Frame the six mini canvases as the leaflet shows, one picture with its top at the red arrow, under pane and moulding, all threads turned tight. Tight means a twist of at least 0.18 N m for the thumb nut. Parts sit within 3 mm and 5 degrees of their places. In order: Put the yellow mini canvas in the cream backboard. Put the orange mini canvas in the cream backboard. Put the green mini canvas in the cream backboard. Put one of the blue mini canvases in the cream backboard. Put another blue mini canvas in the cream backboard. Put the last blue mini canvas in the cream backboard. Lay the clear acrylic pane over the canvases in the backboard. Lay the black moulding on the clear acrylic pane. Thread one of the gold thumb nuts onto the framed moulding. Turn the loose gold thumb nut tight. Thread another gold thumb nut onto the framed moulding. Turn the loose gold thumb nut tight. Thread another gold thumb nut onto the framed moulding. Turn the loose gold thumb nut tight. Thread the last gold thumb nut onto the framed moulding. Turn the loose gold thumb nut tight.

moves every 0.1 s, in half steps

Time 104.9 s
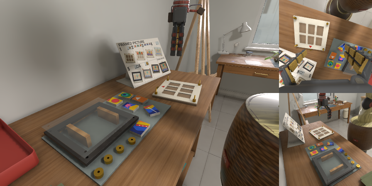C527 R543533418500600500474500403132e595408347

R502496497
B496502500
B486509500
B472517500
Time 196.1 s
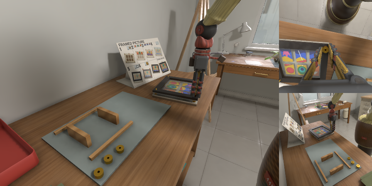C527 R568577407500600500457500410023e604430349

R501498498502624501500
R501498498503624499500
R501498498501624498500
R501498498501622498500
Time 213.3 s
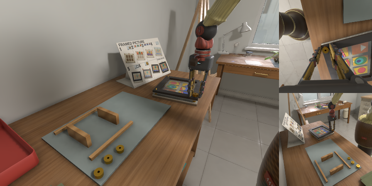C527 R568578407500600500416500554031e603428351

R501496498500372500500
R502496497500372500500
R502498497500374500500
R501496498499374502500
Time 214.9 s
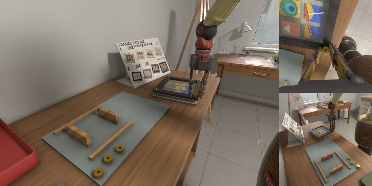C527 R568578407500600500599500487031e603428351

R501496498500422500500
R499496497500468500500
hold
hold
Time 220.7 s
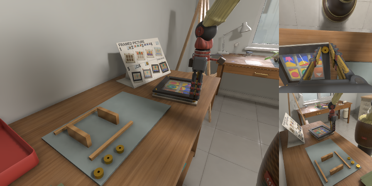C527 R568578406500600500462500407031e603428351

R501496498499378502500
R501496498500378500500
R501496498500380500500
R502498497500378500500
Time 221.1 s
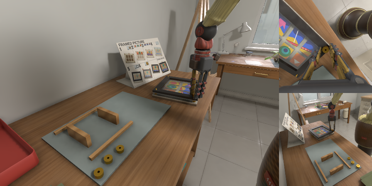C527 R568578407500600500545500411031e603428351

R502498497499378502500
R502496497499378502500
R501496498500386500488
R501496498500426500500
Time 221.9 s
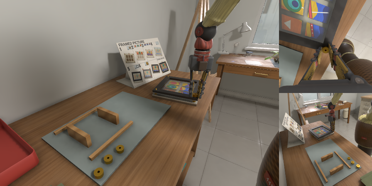C527 R568579407500600500599500488024e603429351

hold
hold
R502494497500500500495
hold
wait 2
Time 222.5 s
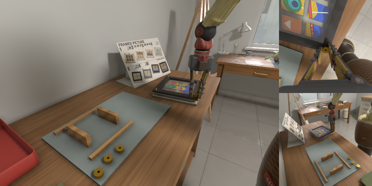C527 R568579407500600500599500488023e603429351

hold
hold
hold
R501494496500548500500
R501494496500594500500
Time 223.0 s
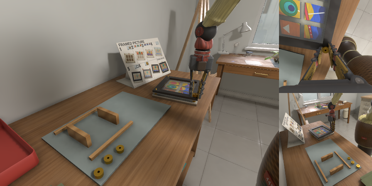C527 R568579407500600500595500467023e603429351

R501494496500620500500
R501494496501622498500
R501494496501622498500
R501494496501622498500
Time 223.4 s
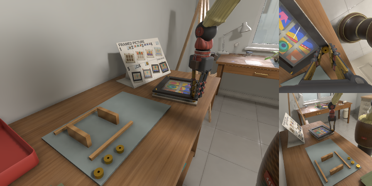C527 R568579407500600500539500408023e603429351

R502494497500622500500
R502494497500622500500
R502494497500622500500
R501494498500622500500
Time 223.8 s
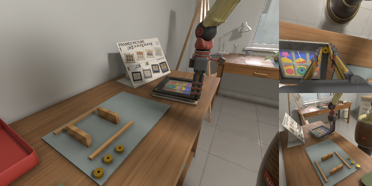C527 R568579407500600500456500410023e603429351

R499494497500622500500
R499494497501622498500
R501494498501622498500
R501494498501622498500
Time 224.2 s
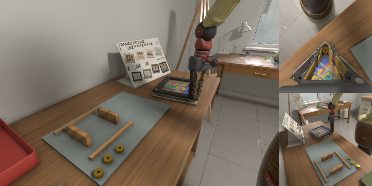C527 R568579406500600500403500475023e603429351

R501494498501620498500
R501494498501620498500
R501494498501620498500
R501494498503622499500
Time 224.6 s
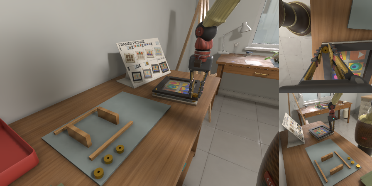C527 R568579406500600500417500556023e603429351

R501494498501622498500
R501494498501622498500
R501494498500622500500
R501494498500622500500
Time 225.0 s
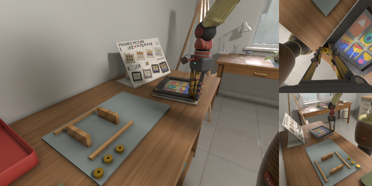C527 R568579407500600500487500599024e603429351

R502494497500622500500
R502494497501614498507
R501494498501576498500
hold
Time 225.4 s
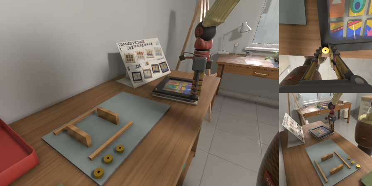C527 R567579407500600500549500587023e603429351

hold
hold
hold
hold
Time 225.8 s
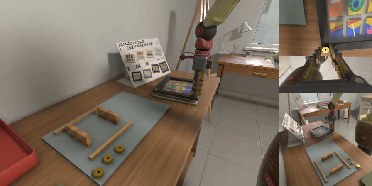C527 R568578406500600500550500587032e603428351

hold
hold
hold
R502478497
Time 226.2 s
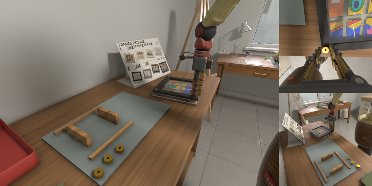C527 R568578406500600500550500587032e603428351

R499458494502496501506
R487438487502482501500
R476436474500466500500
R460452463500446500500
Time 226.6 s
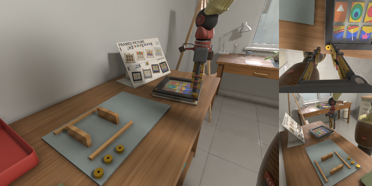C527 R564567403500600501535499594037e605423345

R448476453498430499500
R442492446498420499500
R441496448499418502500
R442496446499418502500
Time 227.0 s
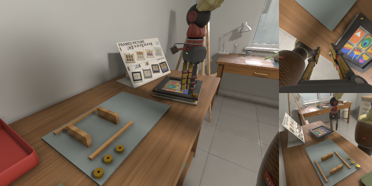C527 R552566393500600501480499598038e601422339

R443496445499420502500
R443496445499420502500
R442498446499418502500
R440496445499418502500
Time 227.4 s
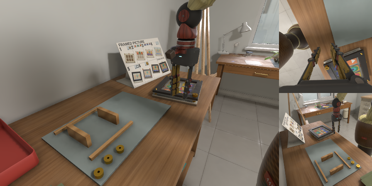C527 R540566382500600501430500571037e596422335

R440496445499420502500
R442496446499420502500
R442498446497420501500
R442498446497420501500
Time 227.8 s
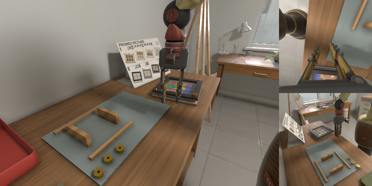C527 R528566371500600500402500522038e591423331

R442498446499418502500
R442498446499418502500
R442496446499420502500
R442496446499420502500
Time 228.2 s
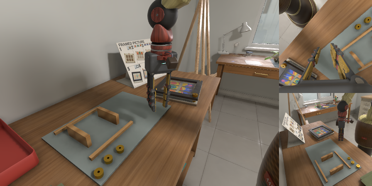C527 R516566360500600500406500465037e584424327

R444498447499420502500
R443496449499420502500
R443498449500420500500
R441498448499418502500
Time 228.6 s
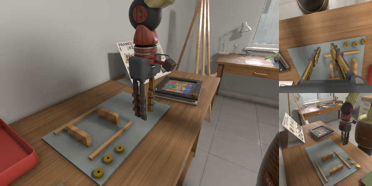C527 R503566350500600501440501420038e578427323

R444498447497418501500
R444496447497420501500
R443498449499420502500
R443504449499420502500
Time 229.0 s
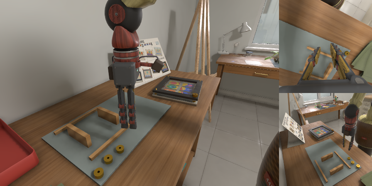C527 R491566339500600500493500400038e571430319

R446514451499424502500
R460538463499440502500
R475558476499462502500
R492562490499482502500
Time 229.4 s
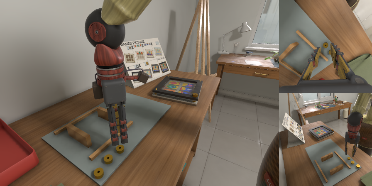C527 R483575332501600500530500405038e562437316

R498546499
R504524501
R504506501e494522501
R503498499500500500500e496514502
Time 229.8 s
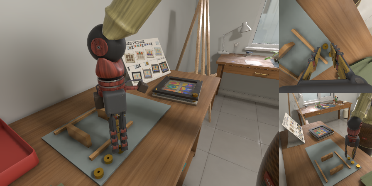C527 R483580332500600500531500405038e560440317

Re496512502
hold
hold
hold
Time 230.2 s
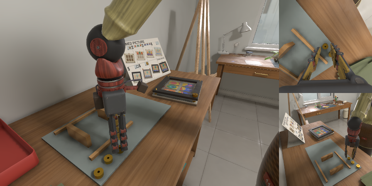C527 R483580332500600500531500405038e560441317

R504496505
hold
R504496505
hold
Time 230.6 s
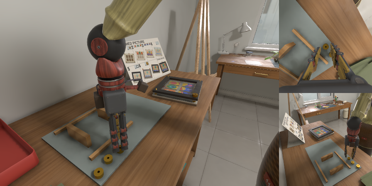C527 R483580332500600500531500405038e560441317

hold
hold
R503510499
R504524501
R504532501
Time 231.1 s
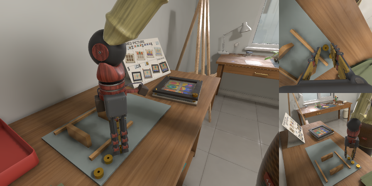C527 R484584332500600500531500405038e559442317

R504528501500500500482
R504516501
R504504501
hold
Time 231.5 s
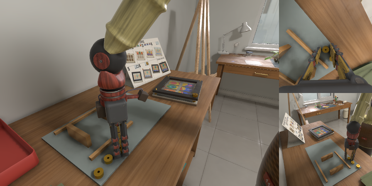C527 R484587332500600500531500405032e557445317

hold
hold
hold
hold
R502494501499500502495
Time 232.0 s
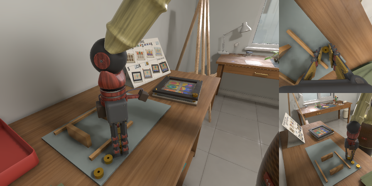C527 R484587332500600500531500405023e557445317

R502478501
R503458502
R503434502
R507422504500498500500
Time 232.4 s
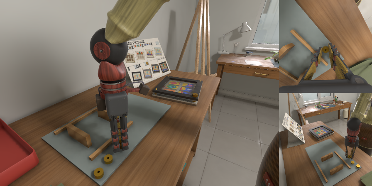C527 R484580332500600500531500405023e561440317

R515418517500496500500
R531428536501492498500
R557452563501484498500
R575474585498478499500
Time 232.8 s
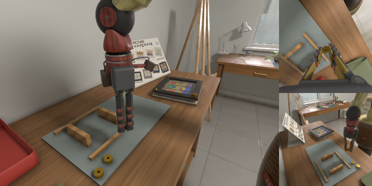C527 R490566339499600501537501407023e570432318

R589492597498474499500
R590494599500474500500
R590496599503474499500
R590496599501474498500
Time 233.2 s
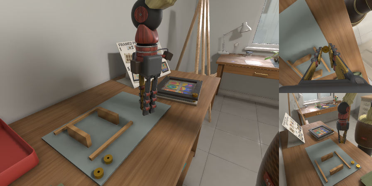C527 R507566359499600499553500416023e580427326

R591498598501472498500
R590498599501472498500
R591498598503474499500
R590496599503474499500
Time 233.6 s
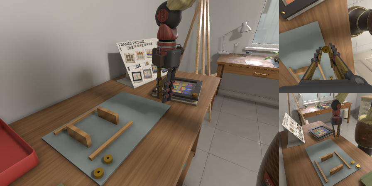C527 R525566379499600499569500427023e589426335

R591498598504474498500
R591498598502474497500
R591498598501474498500
R588496598501472498500
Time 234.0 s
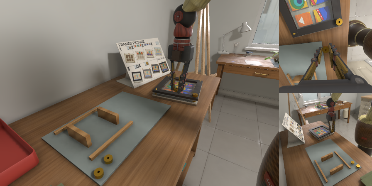C527 R544566399499600499581500441023e596426343

R589498597503472499500
R589496597503474499500
R591498598503474499500
R591498598502474497500
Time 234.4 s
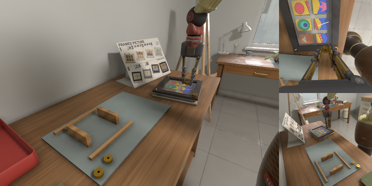C527 R562566419499600499590501457023e603427353

R588496598502472497500
R588496598503472499500
R589498597503474499500
R589500594503474499500
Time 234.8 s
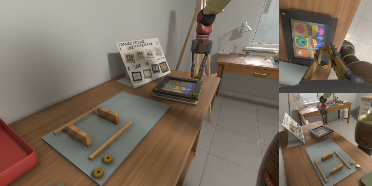C527 R580566439499600499597501475023e610431363

R578512584501476498500
R562528569501482498500
R537538542503490499500
R517538518503494499500
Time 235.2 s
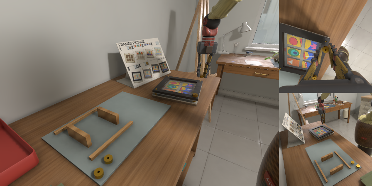C527 R593571453499600499599501488023e615438374

R503522502
R499506497
hold
hold
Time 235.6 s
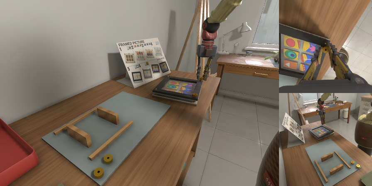C527 R593574454500600500599500489023e615440375

hold
hold
R501496496
hold
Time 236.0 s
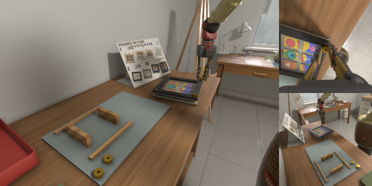C527 R593574454500600500599500489023e615440375

R501496496
hold
hold
R503498507
R503498517
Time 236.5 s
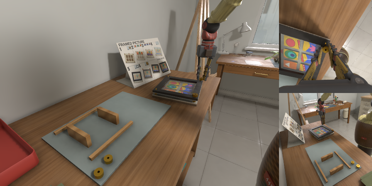C527 R593575454500600500599500489023e615440375

R504500519
R504500515
R504502505503504499500
R503502499503510499500
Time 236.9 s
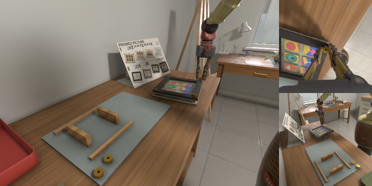C527 R593576458500600500599500488023e615442377

R501502496500522500500
R499504497500530500500
R501504498500532500500
R501504498500528500500
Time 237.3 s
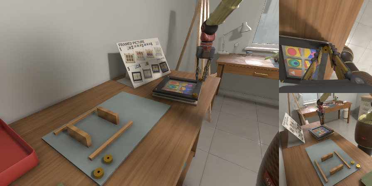C527 R593577458500600500596500471023e614443378

R502500497500518500500
hold
R502500497500502500500
hold
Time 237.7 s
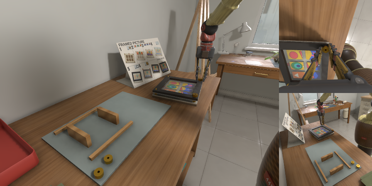C527 R593577458500600500593500463023e614443378

R502500497500508500500
R502500497500548500500
R502500497500592500500
R502500497500618500500
